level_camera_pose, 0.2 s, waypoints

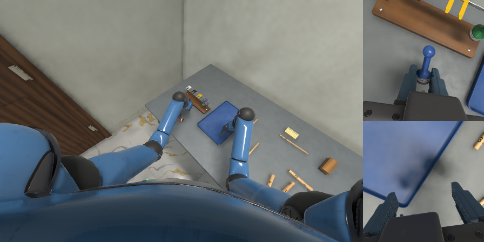R 310 727 338, 0 100 0, 99 0 -14, 94. L 48 730 557, 27 88 39, 82 0 -57, 24. Camera 1576, 0 86 52, 100 0 0
R577682335500600500599500486094 L512682389527588539582500443024

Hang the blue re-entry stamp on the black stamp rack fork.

L511682393537579548579500439013
